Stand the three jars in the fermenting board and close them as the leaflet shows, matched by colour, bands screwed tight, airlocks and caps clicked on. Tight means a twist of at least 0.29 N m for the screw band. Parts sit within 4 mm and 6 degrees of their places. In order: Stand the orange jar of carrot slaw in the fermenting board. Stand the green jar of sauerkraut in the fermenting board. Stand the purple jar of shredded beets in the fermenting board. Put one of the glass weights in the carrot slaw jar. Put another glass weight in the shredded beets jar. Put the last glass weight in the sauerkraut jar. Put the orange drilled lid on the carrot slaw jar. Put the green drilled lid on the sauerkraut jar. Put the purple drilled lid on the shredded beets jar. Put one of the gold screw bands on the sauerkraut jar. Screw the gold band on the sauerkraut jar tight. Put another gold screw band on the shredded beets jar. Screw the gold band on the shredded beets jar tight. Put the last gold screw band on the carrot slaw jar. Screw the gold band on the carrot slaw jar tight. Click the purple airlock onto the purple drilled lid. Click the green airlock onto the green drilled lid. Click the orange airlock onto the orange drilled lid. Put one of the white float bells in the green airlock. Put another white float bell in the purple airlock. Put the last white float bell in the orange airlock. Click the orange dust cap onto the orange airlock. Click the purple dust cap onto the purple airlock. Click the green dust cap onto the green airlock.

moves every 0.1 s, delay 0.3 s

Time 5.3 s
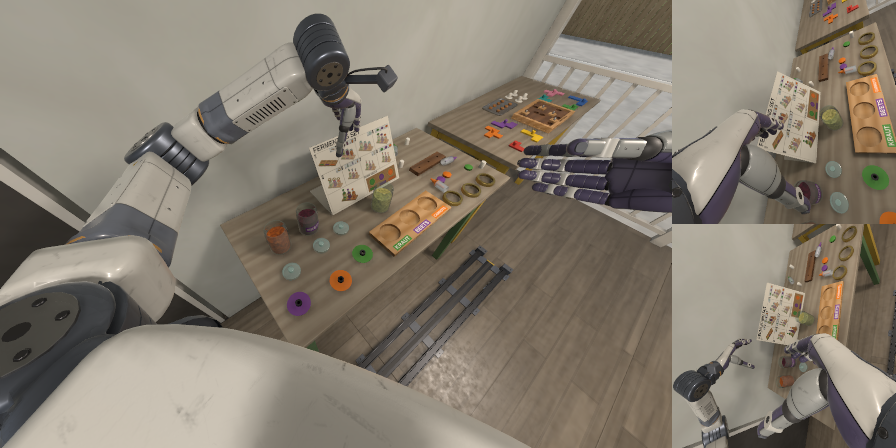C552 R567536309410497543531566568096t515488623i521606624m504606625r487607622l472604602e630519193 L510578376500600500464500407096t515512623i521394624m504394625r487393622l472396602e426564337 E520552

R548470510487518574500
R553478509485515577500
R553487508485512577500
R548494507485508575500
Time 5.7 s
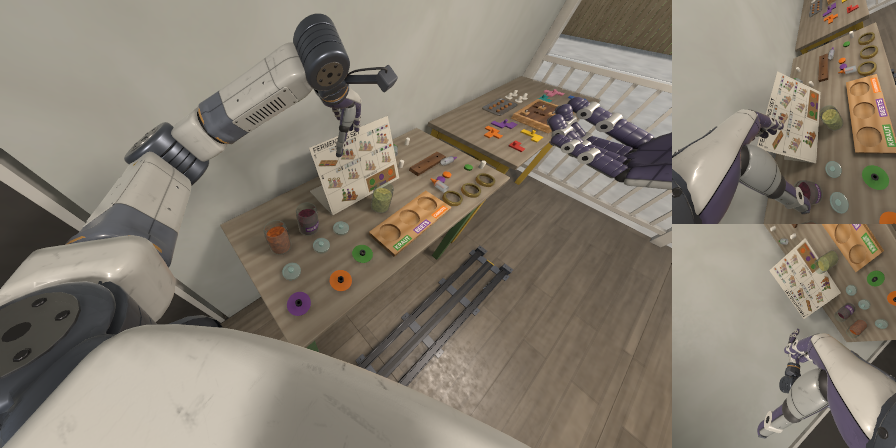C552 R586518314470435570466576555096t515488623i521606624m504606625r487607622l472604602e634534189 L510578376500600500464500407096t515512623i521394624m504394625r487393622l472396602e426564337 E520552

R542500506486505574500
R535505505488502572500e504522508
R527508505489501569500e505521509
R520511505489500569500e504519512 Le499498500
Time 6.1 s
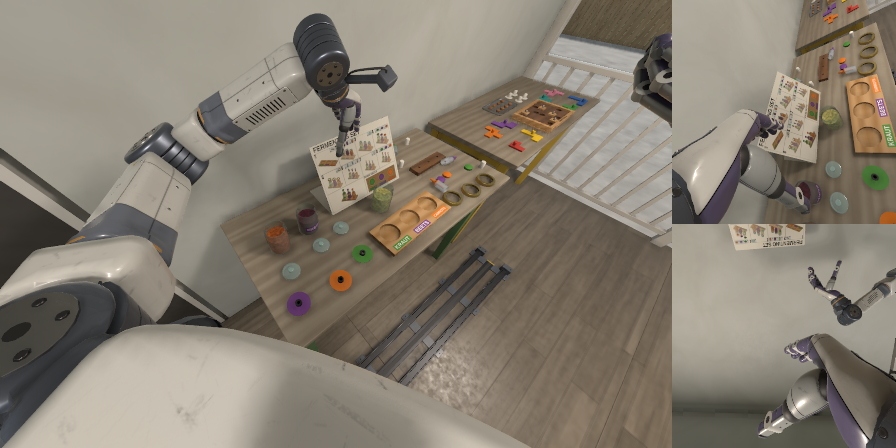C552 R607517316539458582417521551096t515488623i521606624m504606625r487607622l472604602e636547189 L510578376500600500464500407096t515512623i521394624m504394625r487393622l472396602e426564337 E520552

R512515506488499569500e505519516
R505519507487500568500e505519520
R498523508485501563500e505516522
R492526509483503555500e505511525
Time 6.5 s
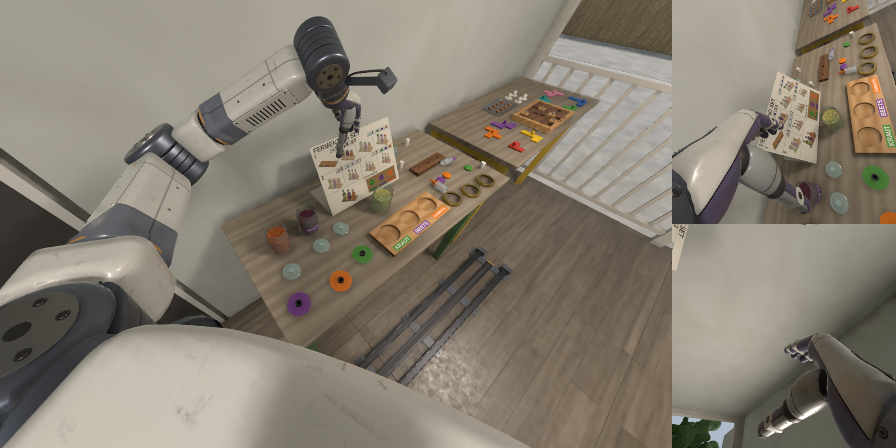C552 R615523318553511584426458552096t515488623i521606624m504606625r487607622l472604602e637555194 L510578376500600500464500407096t515512623i521394624m504394625r487393622l472396602e426564337 E520552

R487529508480504546500e504508529
R483530505478505537500e504505529
R480531502477505528500e503502529
R479530499476504521500e502499530
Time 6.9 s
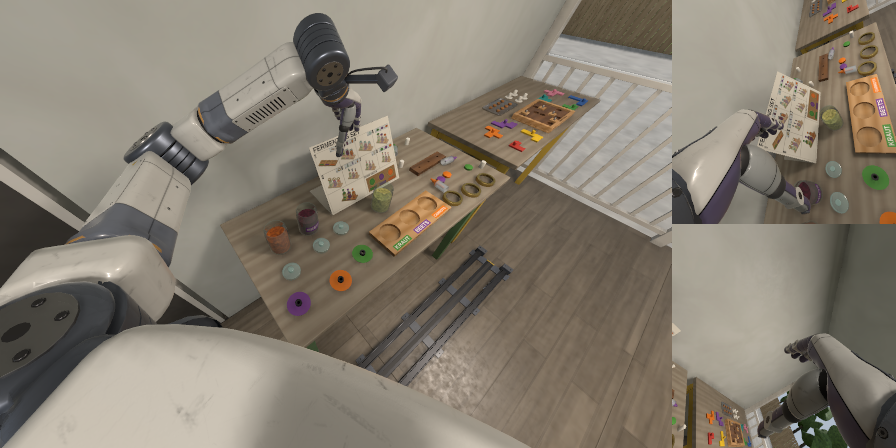C552 R610537321523566571479432570096t515488623i521606624m504606625r487607622l472604602e639559204 L510578376500600500464500407096t515512623i521394624m504394625r487393622l472396602e426564337 E520552

R479527496476503515500e501496530
R479524492477503511500e500494528
R481520490478503508500e500492525
R483518488480503505500e499492523
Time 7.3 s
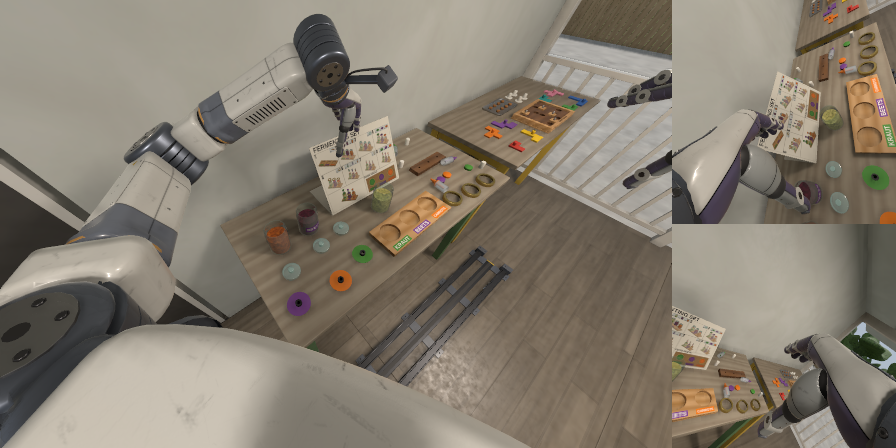C552 R603548320506587549499451587096t515488623i521606624m504606625r487607622l472604602e640559215 L510578376500600500464500407096t515512623i521394624m504394625r487393622l472396602e426564337 E520552

R485514487481503503500e499489521
R487511487483503501500e499490519
R490508488485502500500e499490516
R492507490488502500500e499491512
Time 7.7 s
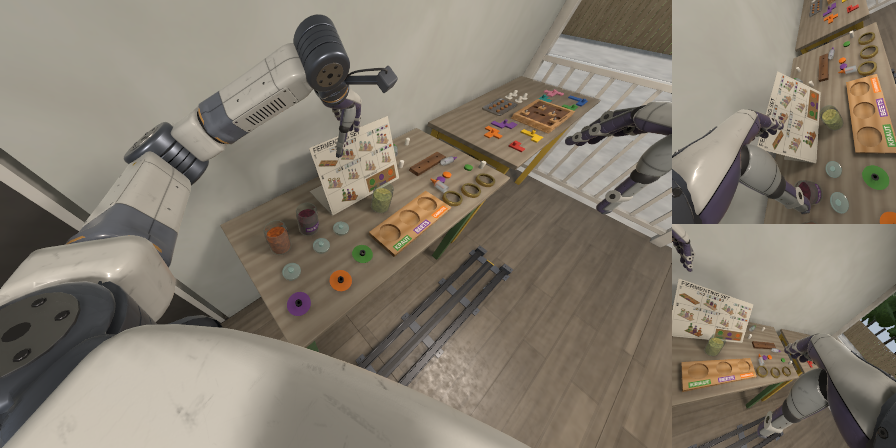C552 R595556314499598520507481598096t515488623i521606624m504606625r487607622l472604602e640556224 L510578376500600500464500407096t515512623i521394624m504394625r487393622l472396602e426564337 E520552

R494504491490502500500
R496503492492502499500
R497502494495501499500
R498501497497500499500
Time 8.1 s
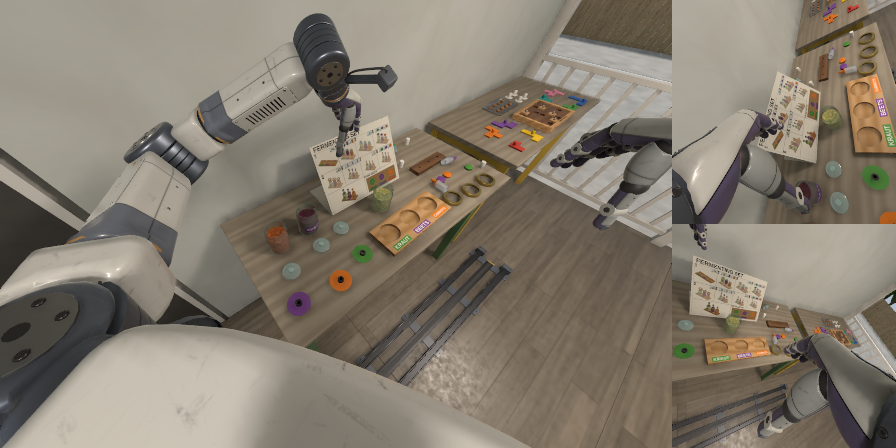C552 R592559309499600504510497599096t515488623i521606624m504606625r487607622l472604602e640552229 L510578376500600500464500407096t515512623i521394624m504394625r487393622l472396602e426564337 E520552

hold
hold
hold
hold
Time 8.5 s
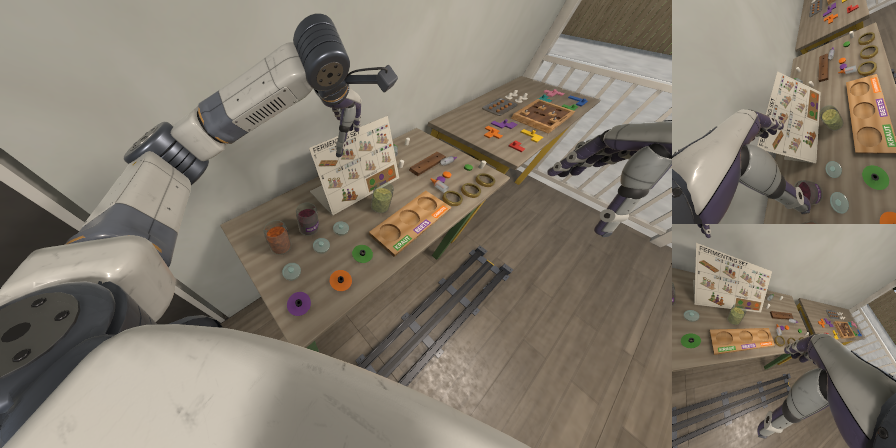C552 R591559308500600500510500599096t515488623i521606624m504606625r487607622l472604602e639551231 L510578376500600500464500407096t515512623i521394624m504394625r487393622l472396602e426564337 E520552

Li501500500r500513502l500503502
Li502500500m501500500r501546492l502524507
Lm502500500r502561468l506556494
Li502500500r502550450l507561465
Lr501520456l504539454
Lr501504475l501510464
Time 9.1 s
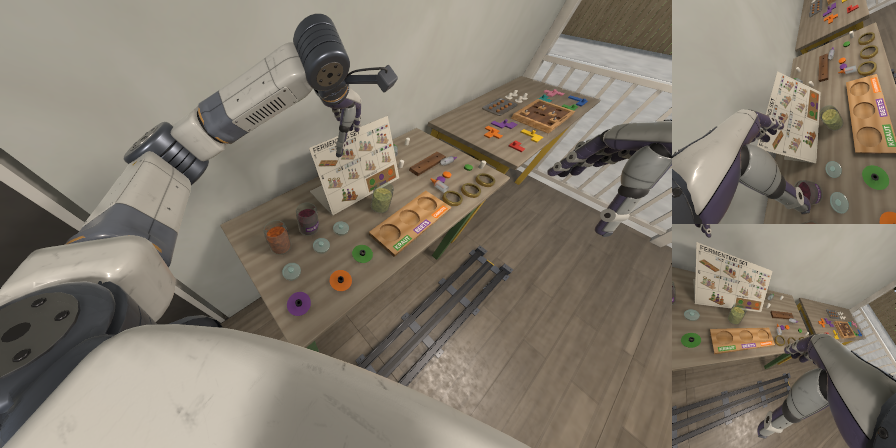C552 R591559308500600500510500599096t515488623i521606624m504606625r487607622l472604602e639551231 L510578376500600500464500407096t515512623i522395624m504394625r488425620l473411608e426564337 E520552

Ll500499488
Lr501501496l501500497
Ll501500498
Ri501500500r500487501l500497502
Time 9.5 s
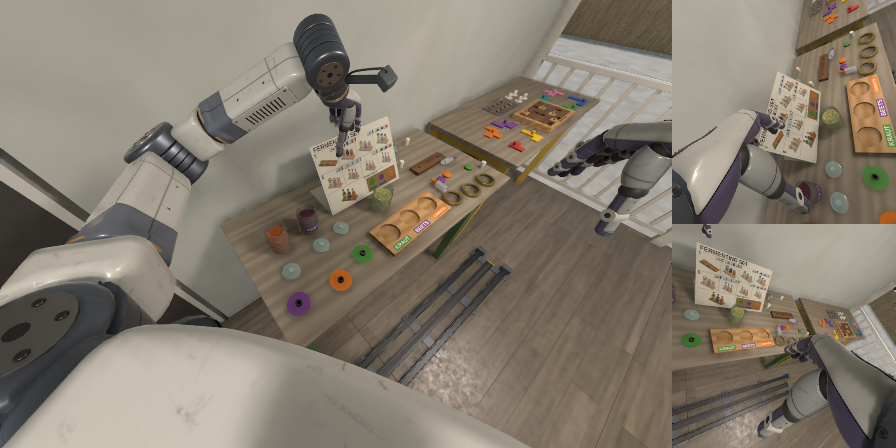C552 R591559308500600500510500599096t515488623i521606624m504606625r487607622l472604602e639551231 L510578376500600500464500407096t515512623i524395624m506394625r490459569l478462563e426564337 E520552

Ri502500500m501500500r500460494l502476507
Ri502500500m502500500r502439468l506444494 Ll500499499
Rm502500500r503449451l507439465
Rr503475457l504463452
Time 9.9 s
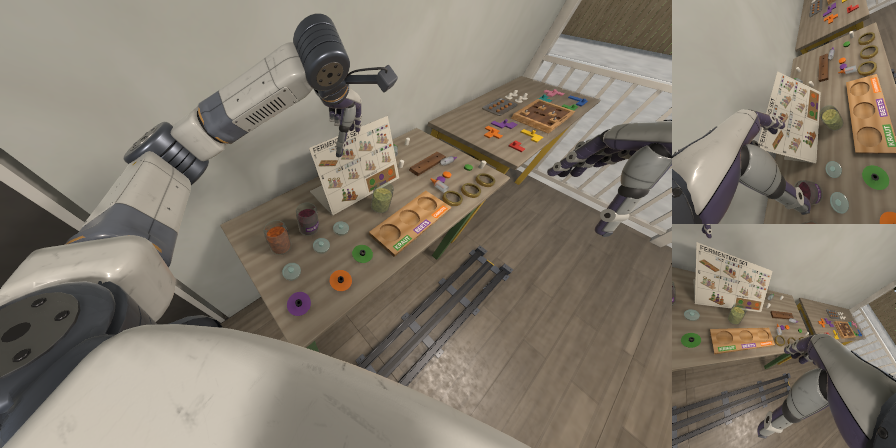C552 R591559308500600500510500599096t515488623i522605624m504606625r487578620l473589608e639551231 L510578376500600500464500407096t515512623i524395624m506394625r490460566l479462560e426564337 E520552

Rl501490466
Rl500500488
Rr500500494l501500496
B502499502
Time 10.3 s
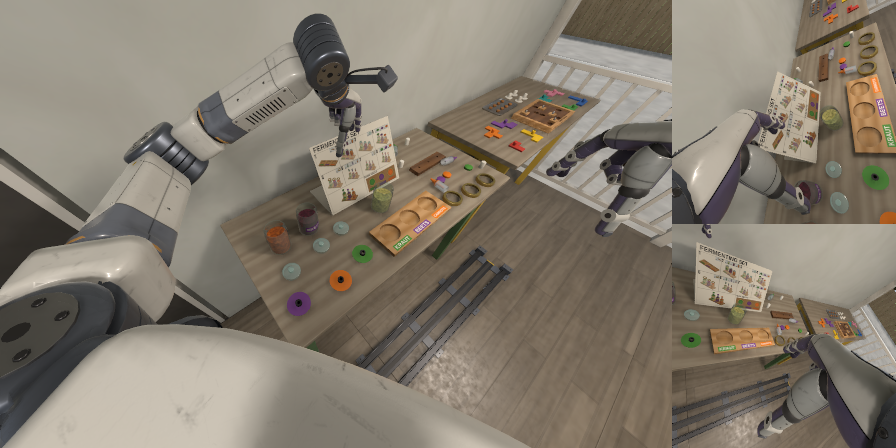C552 R591559308500600500510500599096t515488623i523606624m506606625r490540572l478539564e639551231 L510578376500600500464500407096t515512623i524395624m506394625r490460566l479461560e426564337 E520552

B505497506
B511493512
B516489519
B522486525
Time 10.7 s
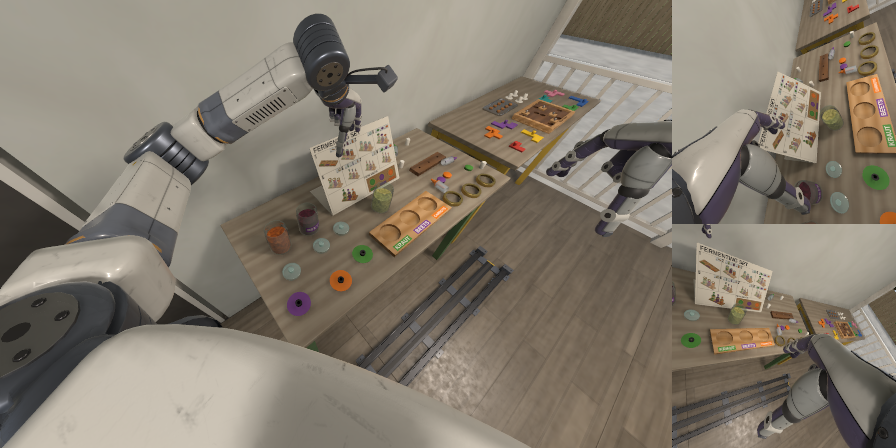C552 R591559308500600500510500599096t515488623i523606624m506606625r490540567l479539560e640551232 L510577376500600500464500407096t515512623i524395624m506394625r490460566l479461560e427564338 E520552

B527483530
B531478535
B535474540
B539470545
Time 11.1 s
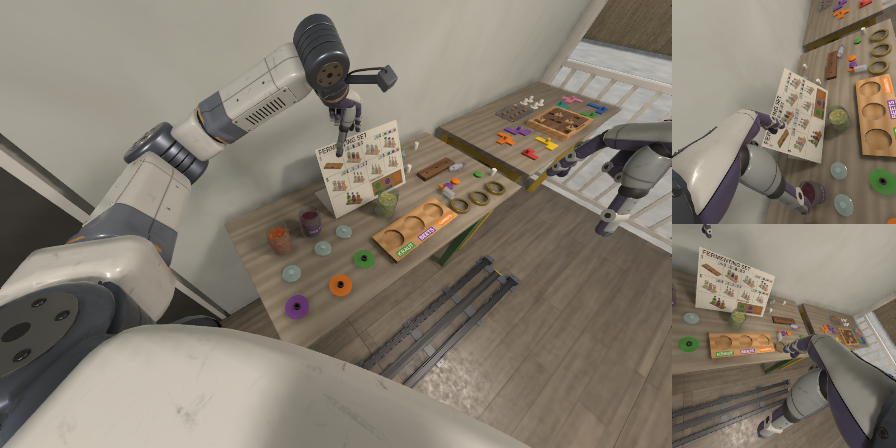C552 R591559308500600500510500599096t515488623i523606624m506606625r490540567l479539560e638551229 L510577376500600500464500407096t515512623i524395624m506394625r490460566l479461560e426564337 E520552

B542465550
B544461553
B547456557
B548451560
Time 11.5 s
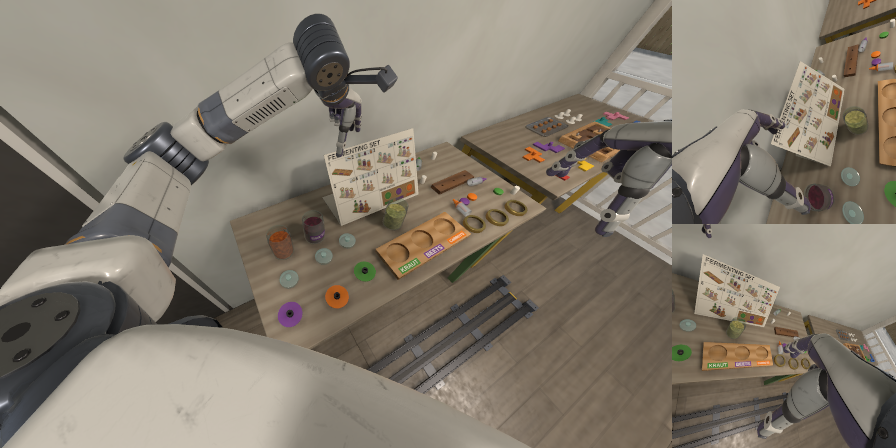C552 R591559308500600500510500599096t515488623i523606624m506606625r490540567l479539560e640551232 L510577376500600500464500407096t515512623i524395624m506394625r490460566l479461560e427564338 E520552

B547447562
B546444563
B545440564
B543437565
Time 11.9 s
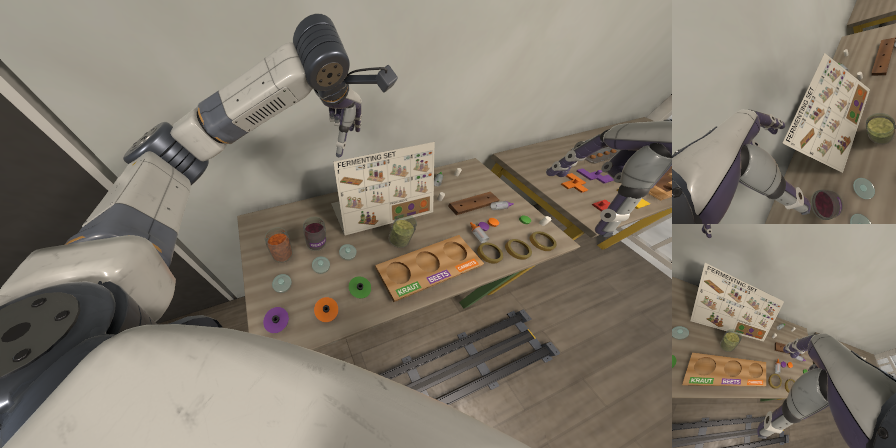C552 R591559308500600500510500599096t515488623i523606624m506606625r490540567l479539560e636551227 L510578376500600500464500407096t515512623i524395624m506394625r490460566l479461560e425564338 E520552

B540435565
B536434565
B532434564
B529434563
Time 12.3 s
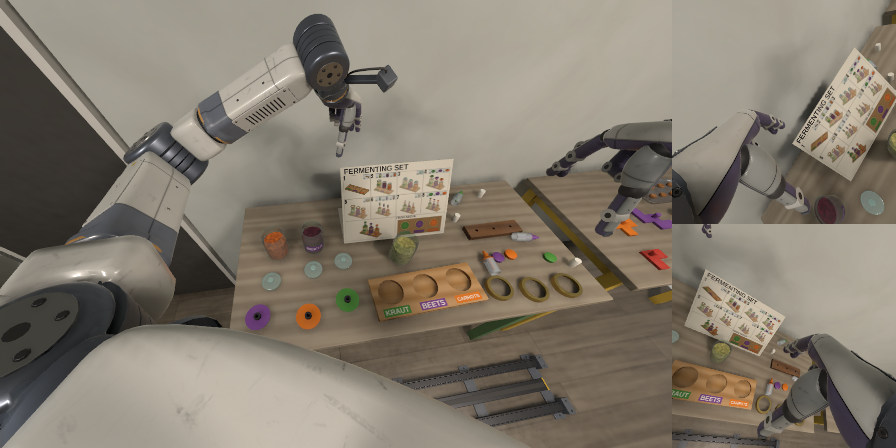C552 R591559308500600500510500599096t515488623i523606624m506606625r490540567l479539560e639551231 L510578376500600500464500407096t515512623i524395624m506394625r490460566l479461560e426564337 E520552

B524436560
B520439557
B516443553
B513446550
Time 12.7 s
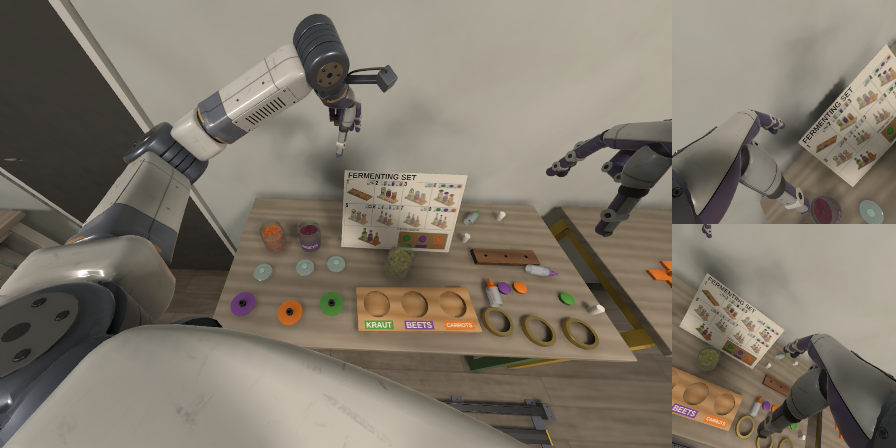C552 R591559308500600500510500599096t515488623i523606624m506606625r490540567l479539560e636551229 L510578376500600500464500407096t515512623i524395624m506394625r490460566l479461560e425564339 E520552

B509451545
B507457541
B505462536
B503467531
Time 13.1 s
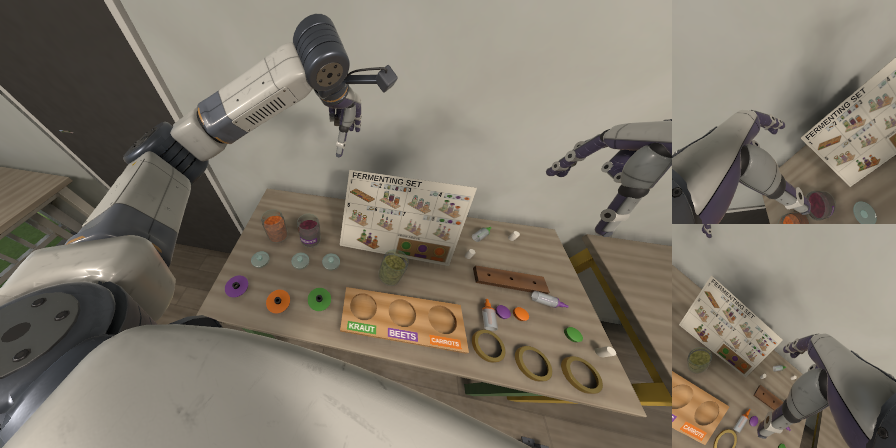C552 R591559308500600500510500599096t515488623i523606624m506606625r490540567l479539560e637551230 L510578376500600500464500407096t515512623i524395624m506394625r490460566l479461560e425564339 E520552

B502474525
B501481519
B500486513
B500492507
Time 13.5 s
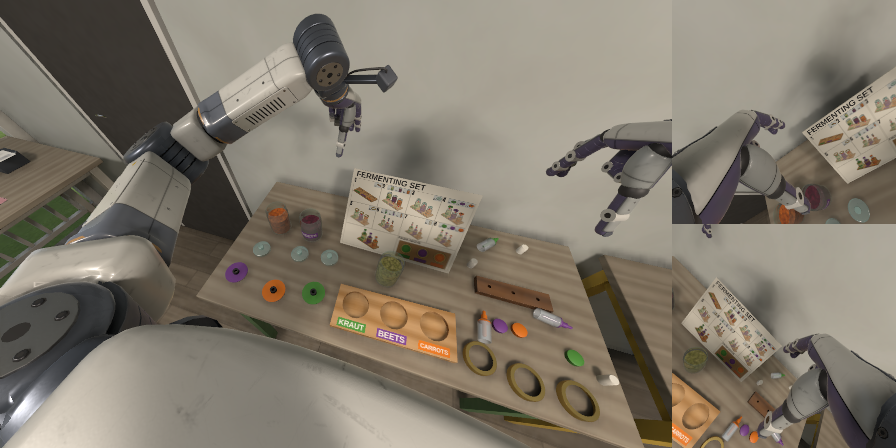C552 R591559308500600500510500599096t515488623i523606624m506606625r490540567l479539560e639551232 L510578376500600500464500407096t515512623i524395624m506394625r490460566l479461560e426564337 E520552

hold
hold
R499500501
hold
